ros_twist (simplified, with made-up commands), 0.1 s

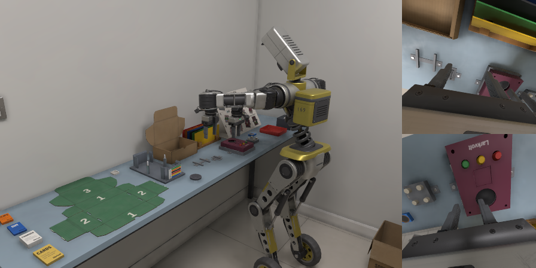R 362 106 72, 0 0 -100, -20 98 0, 43. L 379 300 112, 0 0 -100, 26 -97 0, 76. Base. Camera -997 1488 727, 74 -60 -32, -63 -78 0

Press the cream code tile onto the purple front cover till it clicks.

right_twist: {linear: {x: 0.032, y: -0.063, z: 0.173}, angular: {x: 0.00, y: 0.01, z: -0.35}}
right_gripper: {position: 0.047}
left_twist: {linear: {x: 0.000, y: 0.000, z: 0.000}, angular: {x: 0.00, y: 0.00, z: 0.00}}
left_gripper: {position: 0.076}
cmd_vel: {linear: {x: 0.000, y: 0.000}, angular: {z: 0.00}}
